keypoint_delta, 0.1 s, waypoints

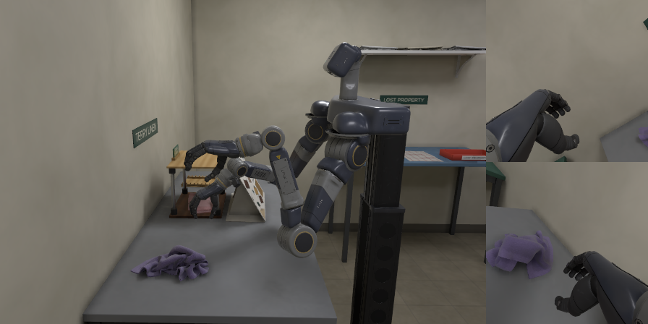R -156 564 1368, -16 99 -3, -95 -16 -29, 47, tips 15 16 124, 21 78 126, 4 78 125, -13 78 122, -28 80 109. L -127 286 1026, -57 82 1, 82 57 -1, 47, tips 15 -15 125, 21 -77 125, 4 -78 125, -12 -78 122, -28 -80 109. Base. Camera 1508, 0 24 97, 100 0 0

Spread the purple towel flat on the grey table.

R478561455519495505529509499t500500500i500500500m499500500r500500500l500500500 L500500500496498500504502500t500500500i500500500m500500500r500500500l500500500 B500500500
